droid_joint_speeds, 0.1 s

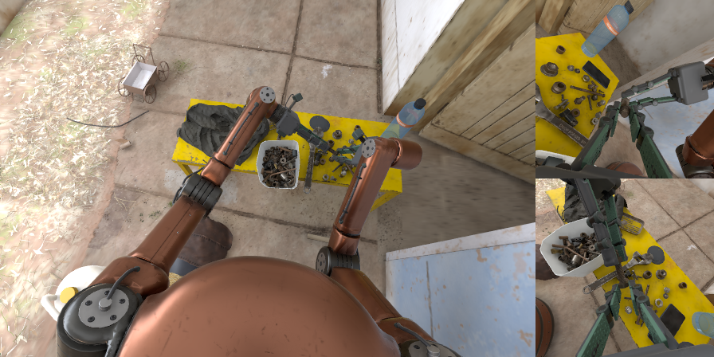R joints 42 -6 16 111 13 -111 112, 687 -187 613, 37 37 -85, 91 -35 24, 20. L joints 63 9 -12 63 82 -87 151, 709 -117 630, -22 -87 -43, -77 -11 62, 21. Torso joints 157. Camera 250 8 1421, 36 5 -93, 15 -99 0

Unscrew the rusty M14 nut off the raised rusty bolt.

[0.00, 0.00, 0.00, 0.00, 0.00, 0.00, 0.00, 1.00, 0.02, 0.00, 0.01, -0.04, 0.02, -0.02, -0.01, 0.74, 0.000]
